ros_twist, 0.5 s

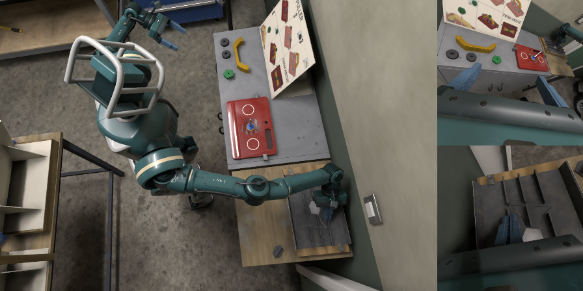R 540 -570 42, -25 -62 -74, -95 31 6, 3. L 294 331 249, 62 -59 -52, -53 -80 28, 110. Base. Camera 224 -544 1269, 3 33 -94, 91 -39 -11

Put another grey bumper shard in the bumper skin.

right_twist: {linear: {x: -0.001, y: -0.001, z: -0.006}, angular: {x: 0.01, y: -0.11, z: 0.00}}
right_gripper: {position: 0.000}
left_twist: {linear: {x: 0.000, y: 0.000, z: 0.000}, angular: {x: 0.00, y: 0.00, z: 0.00}}
left_gripper: {position: 0.110}
cmd_vel: {linear: {x: 0.000, y: 0.000}, angular: {z: 0.000}}
